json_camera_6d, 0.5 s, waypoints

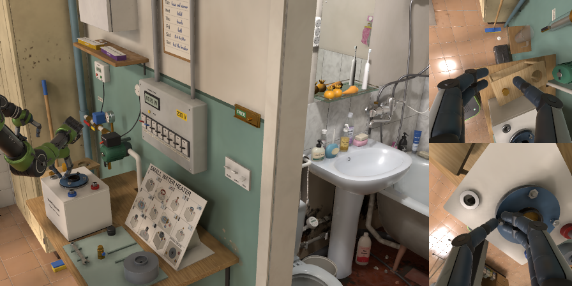R -669 140 2095, 1 91 40, 100 0 -1, 5, tips 0 -12 146, 12 10 147, -12 10 147. L -874 -30 2267, 10 73 68, 91 -34 23, 42, tips 0 30 146, 12 -28 146, -12 -29 147. Base. Camera 1207, 1 -92 -40
{"right": {"position": [-0.669, 0.140, 2.095], "rotation": [0.009, -0.405, 0.914, 1.000, -0.002, -0.011], "gripper": 0.005, "thumb": [0.000, -0.012, 0.146], "index": [0.012, 0.010, 0.147], "middle": [-0.012, 0.010, 0.147]}, "left": {"position": [-0.874, -0.030, 2.267], "rotation": [-0.396, -0.594, 0.700, 0.913, -0.337, 0.231], "gripper": 0.042, "thumb": [0.000, 0.030, 0.146], "index": [0.012, -0.028, 0.146], "middle": [-0.012, -0.029, 0.147]}, "base": [0.000, 0.000, 0.000]}

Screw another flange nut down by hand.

{"right": {"position": [-0.670, 0.141, 2.096], "rotation": [0.377, -0.367, 0.851, 0.926, 0.156, -0.343], "gripper": 0.001, "thumb": [0.000, -0.004, 0.143], "index": [0.012, 0.006, 0.145], "middle": [-0.012, 0.002, 0.144]}, "left": {"position": [-0.874, -0.030, 2.266], "rotation": [-0.396, -0.594, 0.700, 0.913, -0.336, 0.231], "gripper": 0.042, "thumb": [0.000, 0.031, 0.145], "index": [0.012, -0.029, 0.146], "middle": [-0.012, -0.030, 0.147]}, "base": [0.000, 0.000, 0.000]}
